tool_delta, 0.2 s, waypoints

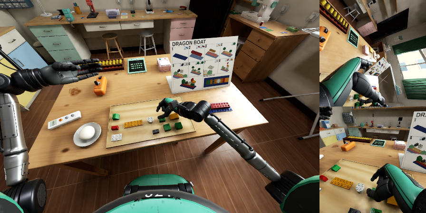R -2 449 300, -59 81 -7, -19 -5 98, 13, tips 15 27 124, 16 67 126, 6 43 74, -9 40 66, -21 39 59. L -254 211 347, 99 -13 3, -2 -37 -93, 96, tips 15 12 123, 21 -106 124, 4 -106 125, -13 -107 122, -28 -104 102. Base. Head -2 44. Camera 511, 0 79 61, 100 0 0

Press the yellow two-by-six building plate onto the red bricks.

R543499532502498501500t500500500i500500500m500500500r500500500l500500500 L500500500 B500500500
